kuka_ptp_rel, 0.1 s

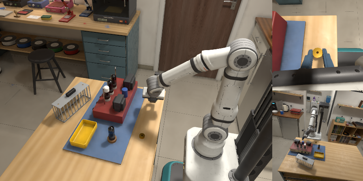R joints 4 -4 135 -40 50 107, 387 -136 904, 6 -50 -86, -100 -9 -2, 25. Torso joints 339. Base. Camera 315 731 1698, 14 -75 -65, -98 -21 2

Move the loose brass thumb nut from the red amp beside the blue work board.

PTP_REL {A1 -2.16, A2 0.84, A3 0.96, A4 -4.49, A5 1.66, A6 4.87}
GRIP(14.1)
